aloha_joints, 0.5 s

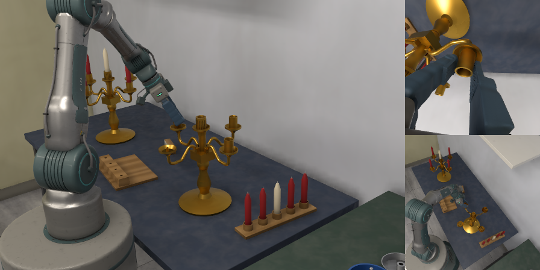R joints -32 14 117 -40 43 90, 513 174 262, 41 -26 -87, 50 87 -3, 28. Torso joints 125. Base. Camera -385 -1073 841, 58 72 -39, 77 -64 -5
[-0.560, 0.251, 2.034, -0.700, 0.750, 1.569, 0.31, 0.125, 0.000, 0.000, 0.000]

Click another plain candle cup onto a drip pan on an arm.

[-0.557, 0.264, 2.050, -0.723, 0.725, 1.597, 0.00, 0.125, 0.000, 0.000, 0.000]
